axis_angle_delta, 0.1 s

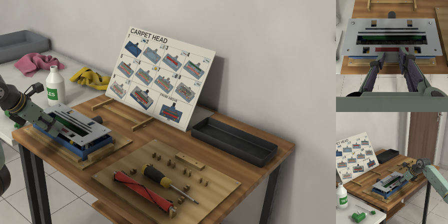R 570 256 75, 64 0 -77, 0 -100 0, 35. Base. Camera 20 -667 706, 68 55 -48, 65 -76 4

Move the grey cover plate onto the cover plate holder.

position: 0.1 0.0 1.2; rotation: -0.07 -1.00 -0.03 0.2; gripper: 0.0
